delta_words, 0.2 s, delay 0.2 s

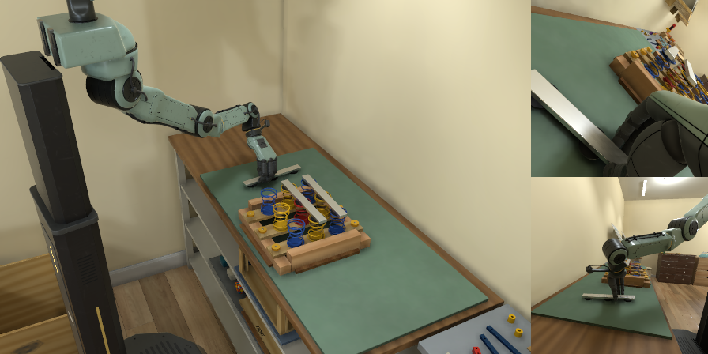R -11 1076 1753, -10 99 -7, 59 0 -80, 22, tips 20 35 148, 26 76 150, 5 75 150, -16 73 145. Camera 1112, 0 52 85, 100 1 0

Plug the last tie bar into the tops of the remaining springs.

R right 2 up 45 near 10 ccw 3 close 15t502531489i500482494m500491496r500496499
